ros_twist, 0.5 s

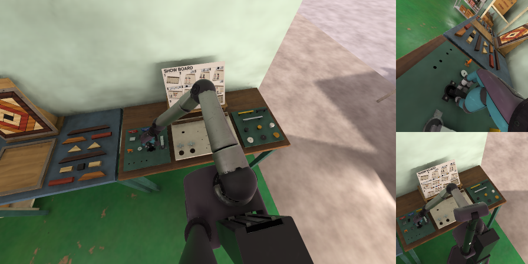R 451 383 896, 0 0 -100, -1 100 0, 14, tips 15 32 124, 23 61 125, 6 61 125, -10 40 62, -21 40 56. Base. Head -12 60. Camera 9 142 1752, 49 -10 -87, -20 -98 0

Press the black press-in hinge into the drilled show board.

twist: {linear: {x: -0.011, y: -0.044, z: 0.106}, angular: {x: 0.00, y: 0.01, z: 0.00}}
gripper: {position: 0.000}
thumb: {thumb_x: -0.002, thumb_y: -0.008, thumb_z: 0.004}
index: {index_x: 0.001, index_y: 0.003, index_z: 0.002}
middle: {middle_x: 0.001, middle_y: 0.004, middle_z: 0.002}
ring: {ring_x: 0.000, ring_y: 0.002, ring_z: -0.006}
little: {little_x: -0.001, little_y: 0.002, little_z: -0.007}
cmd_vel: {linear: {x: 0.000, y: 0.000}, angular: {z: 0.000}}
head: {pan: 0.00, tilt: 0.00}
